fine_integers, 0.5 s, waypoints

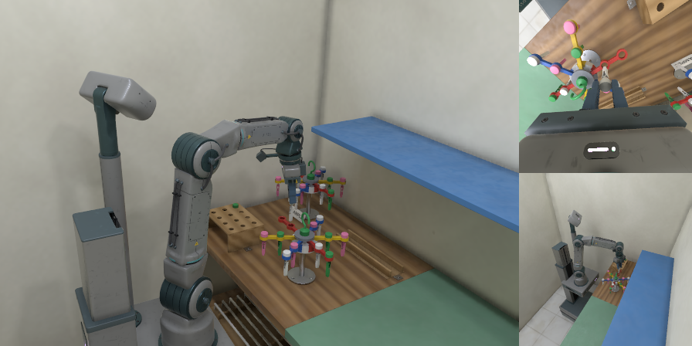R 456 130 249, 10 -4 -99, 42 91 0, 21. Base. Camera -286 -1035 934, 43 81 -40, 89 -46 3
45622,13044,24911,6480,29660,-329,2069,0,0,0

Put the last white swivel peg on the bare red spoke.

45695,12885,22324,6467,29563,-363,0,3,-1,-2
